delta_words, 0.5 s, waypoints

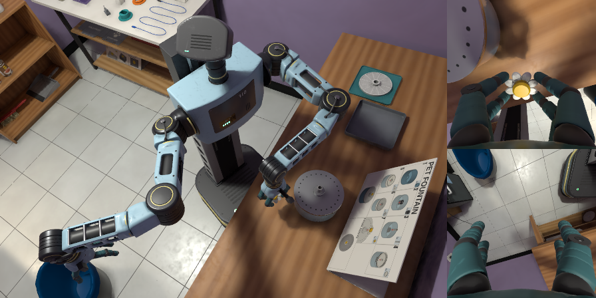R -556 975 198, 0 100 0, 79 0 61, 112, tips 19 -66 131, 19 66 131, -19 66 131, -19 -66 131. L 33 1104 442, 1 100 0, -79 1 -62, 38, tips 19 27 131, 19 -27 131, -19 -27 131, -19 27 131. Base. Camera 1201, -12 85 51, 99 14 0

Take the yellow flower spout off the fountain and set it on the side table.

R right 0 L left 29 down 76 near 2 tipaway 0 close 14t500495499i500510498m500510498r500490498 B500500500
